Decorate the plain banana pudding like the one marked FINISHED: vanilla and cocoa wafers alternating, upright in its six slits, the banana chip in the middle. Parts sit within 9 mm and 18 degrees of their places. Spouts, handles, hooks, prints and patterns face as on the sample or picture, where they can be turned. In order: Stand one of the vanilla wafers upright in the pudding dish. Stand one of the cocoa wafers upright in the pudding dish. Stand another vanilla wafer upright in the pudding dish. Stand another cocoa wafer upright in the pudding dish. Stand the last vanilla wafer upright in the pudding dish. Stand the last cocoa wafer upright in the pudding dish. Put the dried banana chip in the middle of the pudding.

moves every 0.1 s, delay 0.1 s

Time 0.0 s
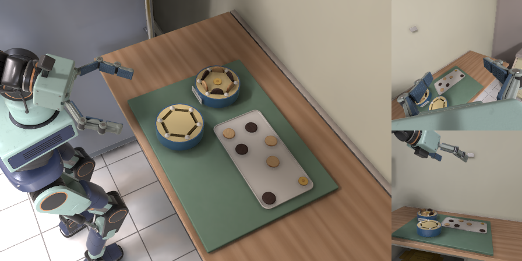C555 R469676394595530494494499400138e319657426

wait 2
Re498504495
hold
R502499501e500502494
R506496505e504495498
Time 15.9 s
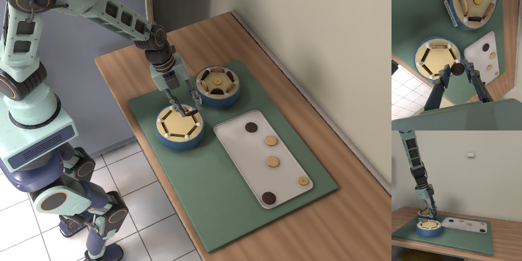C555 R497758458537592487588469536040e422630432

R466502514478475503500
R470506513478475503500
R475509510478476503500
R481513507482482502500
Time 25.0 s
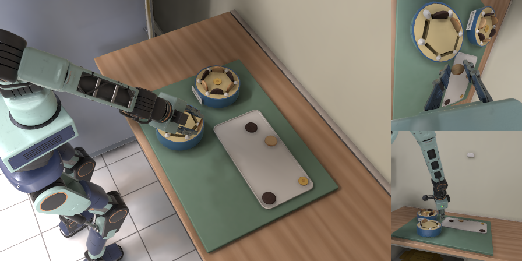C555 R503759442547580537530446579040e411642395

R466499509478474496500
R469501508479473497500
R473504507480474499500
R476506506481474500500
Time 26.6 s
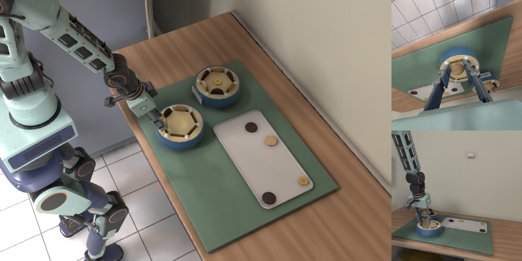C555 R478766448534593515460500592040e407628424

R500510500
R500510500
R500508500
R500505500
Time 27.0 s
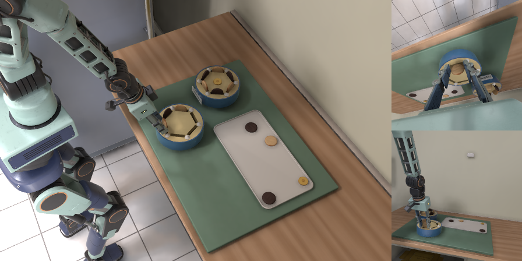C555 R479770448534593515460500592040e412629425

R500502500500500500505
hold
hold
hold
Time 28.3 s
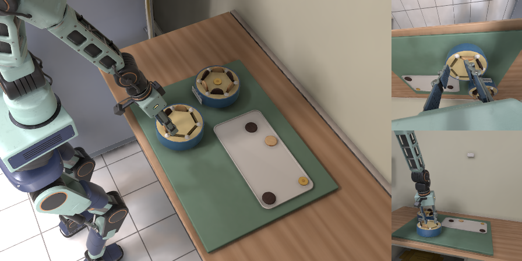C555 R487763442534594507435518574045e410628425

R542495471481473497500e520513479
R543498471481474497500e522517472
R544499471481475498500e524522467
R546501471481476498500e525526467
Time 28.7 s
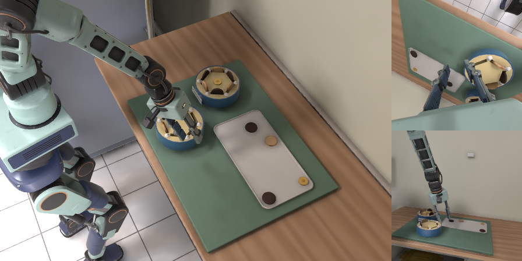C555 R504761430537593496413536534045e419634415

R547503470480476497500e526526474
R546505471480476497500e526527478
R545506473479477498500e526529479
R544508473478477499500e526532482
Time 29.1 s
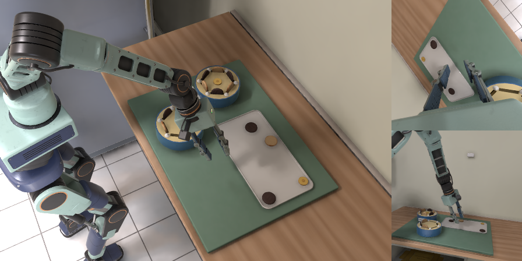C555 R524762417543589484410542489045e430645402

R542510475477478499500e525533485
R540512477476478498500e525534487
R538514479474478498500e524534490
R533516482473479499500e523537490
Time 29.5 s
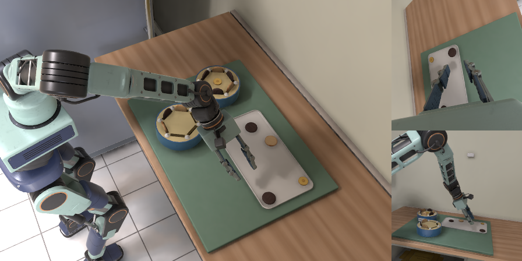C555 R543766405552580470421531447045e441660395

R530518485474481500500e521541489
R525519488479485500500e519535494
R518520491485490500500
R510515495492495500500
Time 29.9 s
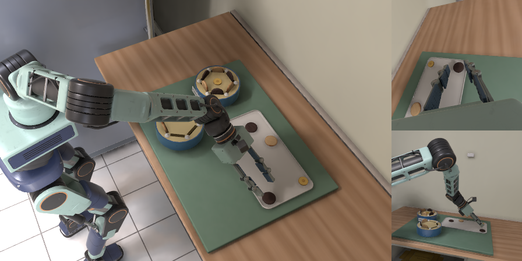C555 R556773397561567458439506421045e451676391

R504510499
hold
hold
hold
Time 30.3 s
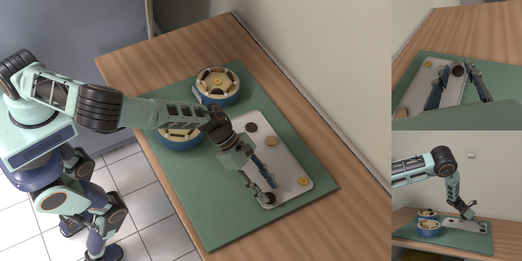C555 R559778396563564456443500418045e454680392

hold
hold
R501504500
R503508499500500499500
R503512499
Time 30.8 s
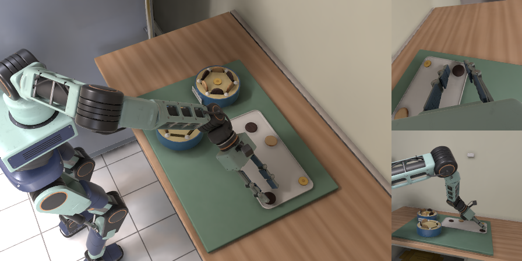C555 R559779396563564456443500418045e454681392

R502513500
R501510500
R500505500
R500503499
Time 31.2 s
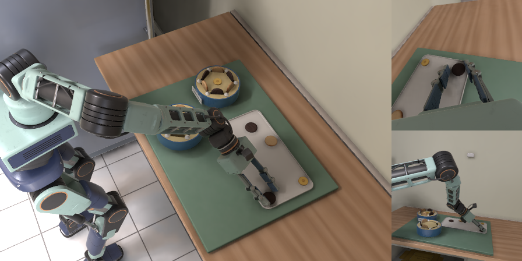C555 R560783396564564456443500418045e455685392

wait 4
R499501500
hold
hold
R499500499501500500496
hold
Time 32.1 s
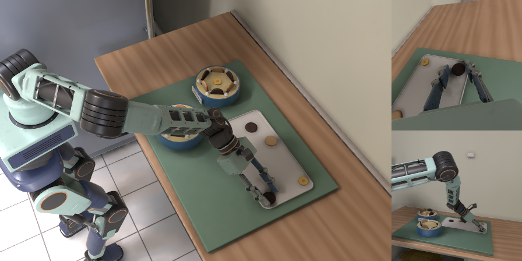C555 R560783396564563456443500418045e455685392

hold
R500501501
hold
hold
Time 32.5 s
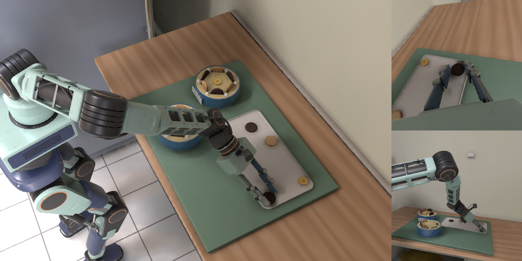C555 R560783395564564457443501418041e455685392

hold
hold
R500501500500500500504
hold
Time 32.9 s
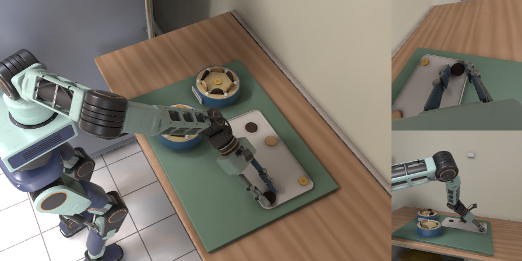C555 R560783396564564457443501418041e455685392

hold
hold
R500500499500501501495
hold
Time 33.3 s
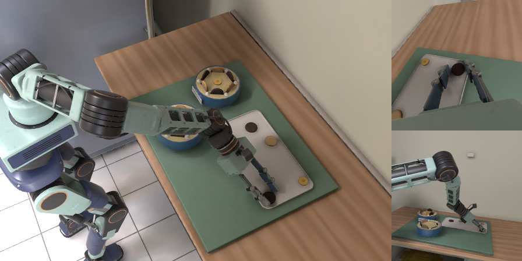C555 R560783396564563457443501418044e455685392

R500500500501500500500
hold
hold
hold
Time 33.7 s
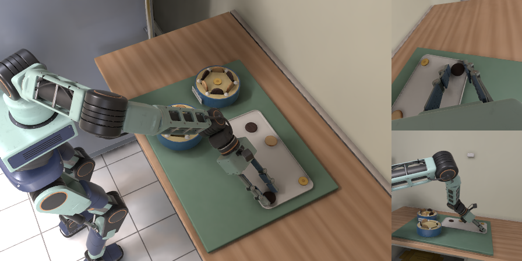C555 R560783396563564457443501418040e455685392

R499495501
R497489502503501501500
R490480505511503504500
R483474508520506506500
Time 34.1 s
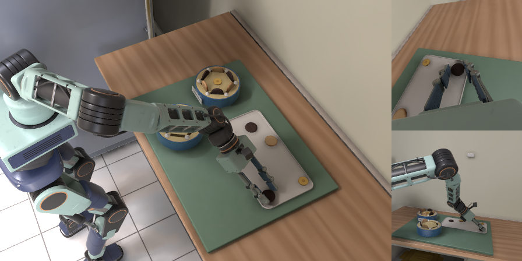C555 R559780396562567458442503419040e454683391

R476473513526508508500
R471476518528509509500
R467478522527510509500
R463480524526511510500
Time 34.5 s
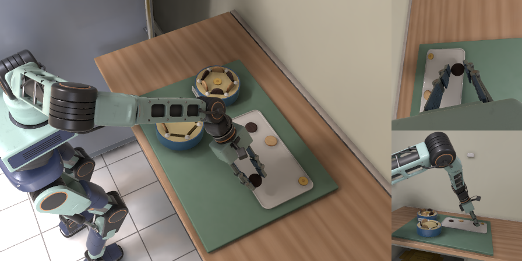C555 R548769403549585481431525432040e443672386

R460483525524511510500
R458485527523512510500
R456487528522512511500
R456489528521512511500
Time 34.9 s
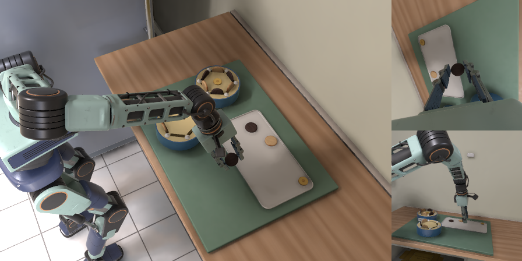C555 R530762414536593505417534456040e430668379

R456492529522512512500
R455494528522512513500
R457498527522513514500
R458501527523513515500
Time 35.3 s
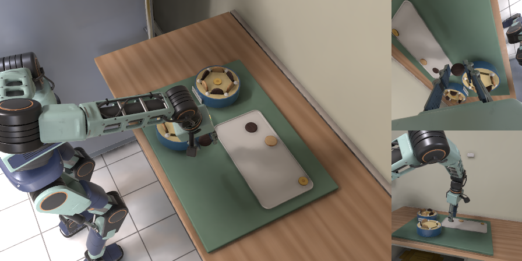C555 R511759426523593529406529482040e419669372

R462506524524512516500
R466510520524512517500
R474515516520509515500e491531485
R482517512514505510500e497520492
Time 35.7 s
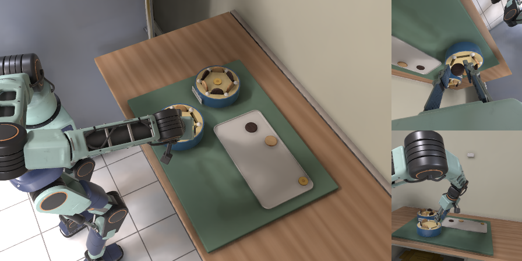C555 R495762435510582556401508507040e411680364

R491514507507503505500e500510497
R497509502502501502500e500505498
Re502502500
R500501500
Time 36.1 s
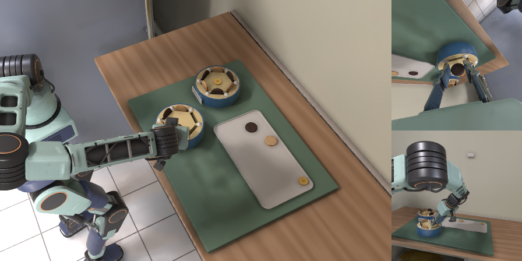C555 R492767438507577563401500511040e410686361

hold
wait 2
R500502499
R500504497
R500507497e501500500
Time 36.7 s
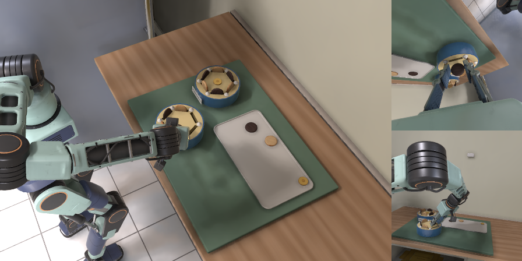C555 R492767437507577563401500511040e410686362

R500509498e504497502
R500506500e504495503
R500503500500500500504e503495503
Re502496502
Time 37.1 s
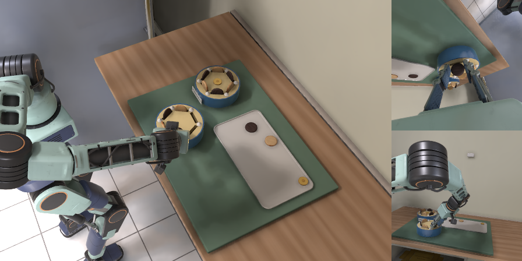C555 R492770437507577563401500511040e411685362

hold
hold
hold
hold
